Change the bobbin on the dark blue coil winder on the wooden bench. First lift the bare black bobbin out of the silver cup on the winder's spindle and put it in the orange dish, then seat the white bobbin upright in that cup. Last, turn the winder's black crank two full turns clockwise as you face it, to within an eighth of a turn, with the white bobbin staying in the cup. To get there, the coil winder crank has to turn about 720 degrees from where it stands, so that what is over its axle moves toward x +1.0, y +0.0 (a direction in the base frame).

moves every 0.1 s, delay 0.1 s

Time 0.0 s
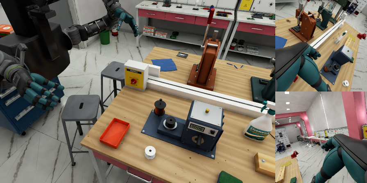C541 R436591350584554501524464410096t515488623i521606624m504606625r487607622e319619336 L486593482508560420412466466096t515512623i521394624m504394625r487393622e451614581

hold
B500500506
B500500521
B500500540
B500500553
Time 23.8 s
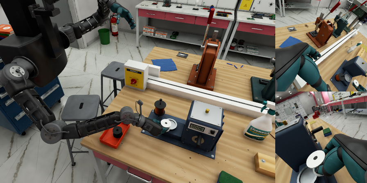C541 R538685391566558548558501419011t515528624i516562626m507544565r490542558e402671371 L482593508524560423421466449096t515512623i521394624m504394625r487393622e428614598

R520508525500498499500t501512497i501489497m500501498e519494520
R514510517t501510497i501491497
R509509512t501509498i501492498r500501499
R505505506t501506498i501494498
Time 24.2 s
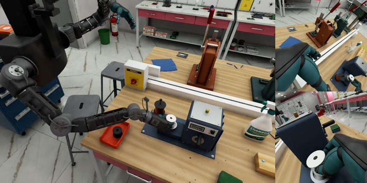C541 R546688400565557550561500421011t515528624i515562625m507545563r490543557e410669379 L482593508524560423421466449096t515512623i521394624m504394625r487393622e428614598

Rm499499501r500500501
Rt501506499
Rm500499502
hold
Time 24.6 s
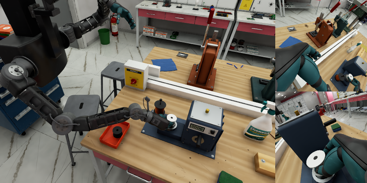C541 R547689401565557550561500420011t516528624i515562625m506544564r490543557e411669381 L482593508524560423421466449096t515512623i521394624m504394625r487393622e428614598

hold
R500505499
R501510498
R501511499
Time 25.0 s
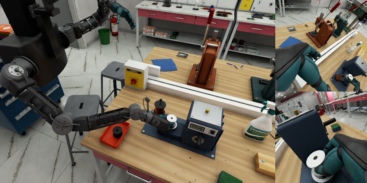C541 R547690401565557550561500420011t516528624i515562625m507544565r490543557e411669381 L482593508524560423421466449096t515512623i521394624m504394625r487393622e428614598

R500509500
hold
hold
hold
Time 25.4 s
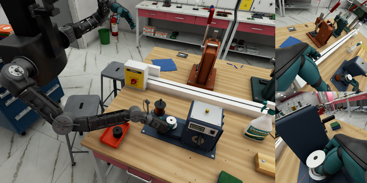C541 R547693401565557550561500420011t516528624i515562625m507544565r490543557e411670382 L482593508524560423421466449096t515512623i521394624m504394625r487393622e428614598

Rt498492500i499503500m499499501r500499502
Rt498490500m499500503r499499503
Rt498488501
Rt498489500i500503500m500500503r500500503
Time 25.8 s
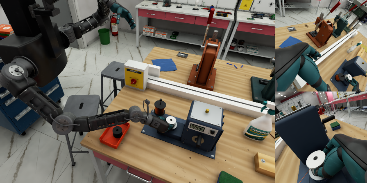C541 R547693401565557550561500420019t514520625i515565625m506543567r489542560e411670382 L482593508524560423421466449096t515512623i521394624m504394625r487393622e428614598

Rt499495500i502503500m500500503r500500503
Rt499499499i501503500m500500503r500500503
Rt500502499i502503500m499500503r500500503
Ri502504500m500500503r500500503
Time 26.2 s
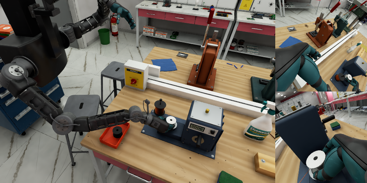C541 R547693401565557550561500420027t513514624i516568625m506543570r489542563e411670382 L482593508524560423421466449096t515512623i521394624m504394625r487393622e428614598

Ri502504500m500501503r500500503
Rt500501500i502504500m500501504r500500503
Ri502505500r500500503
Ri502505500m500501504r500500503
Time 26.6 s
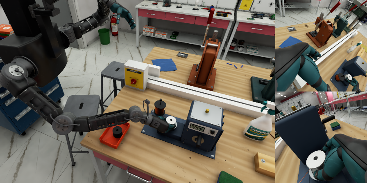C541 R547693401565557550561500420028t513516624i519573625m506544575r489542567e411670382 L482593508524560423421466449096t515512623i521394624m504394625r487393622e428614598

R499500499i502508500m500503508r500501507
R494499495i501506500m500503508
R487497489m499504508r500500506
R479492482500497501500m499505508r500499504
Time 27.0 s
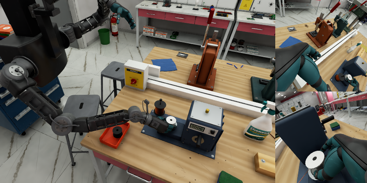C541 R545693400565557550561500420033t513516624i521581625m506547583r489542574e410670381 L482593508524560423421466449096t515512623i521394624m504394625r487393622e428614598

R474487479500494500500m500505508r500499504
R469483476500490500500m500504507r500499504e472491456
R465482475500486500500m500502506r500499504
R462483473500483500500m499501505r500499504
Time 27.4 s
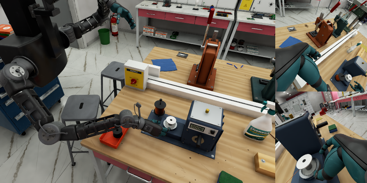C541 R534687391560558556568500427036t513516624i521582625m505552593r489541579e401670368 L482593508524560423421466449096t515512623i521394624m504394625r487393622e428614598

R461487474500482500500m500501504r500499504
R460490475500483500500m500501504r500499504
R461490477500484500500m500501504r500499504
R465492479501485500500m500500504r500499504
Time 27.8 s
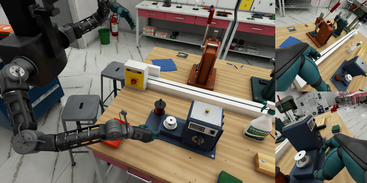C541 R517682381545558568583500445037t513516624i521582625m505553599r489539585e387661350 L482593508524560423421466449096t515512623i521394624m504394625r487393622e428614598

R470493481501487500500m500500504r500499504
R477494486500490500500m500501504r500500504
R483495490500492500500m500501504r500500504
R491497495m500501504r500500504
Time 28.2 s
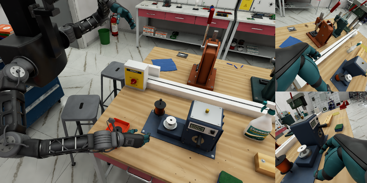C541 R505679374533558574591500459037t513516624i521582625m505554604r489539590e376655342 L482593508524560423421466449096t515512623i521394624m504394625r487393622e428614598

Rm500501504r500500504
Rm500501504r500500504
Rm500502504r500500504
Rt502510500i500492500m500493501r500499503
Rt502511500i501493501m500502504r500501504
